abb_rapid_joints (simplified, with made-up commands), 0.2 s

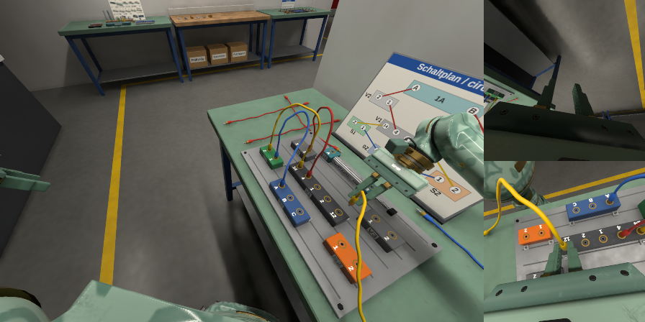R joints 57 48 -45 95 150 -127 -37, 424 -220 117, -35 52 -78, 83 56 1, 12. L joints 104 127 -89 126 124 -87 8, 269 521 179, 42 -12 -90, 26 97 -1, 34. Torso joints 346. Base. Head 12 47. Camera 141 17 501, 66 14 -74, 21 -98 0
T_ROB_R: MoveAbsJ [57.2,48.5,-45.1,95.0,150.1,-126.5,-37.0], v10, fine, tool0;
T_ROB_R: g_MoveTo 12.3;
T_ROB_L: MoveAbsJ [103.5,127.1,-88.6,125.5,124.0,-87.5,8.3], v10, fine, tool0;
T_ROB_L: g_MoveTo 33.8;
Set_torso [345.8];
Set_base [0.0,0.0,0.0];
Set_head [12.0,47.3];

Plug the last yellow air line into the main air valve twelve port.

T_ROB_R: MoveAbsJ [54.6,46.4,-44.4,94.9,147.2,-125.6,-38.5], v150, fine, tool0;
T_ROB_R: g_MoveTo 0.0;
Set_head [11.9,47.3];
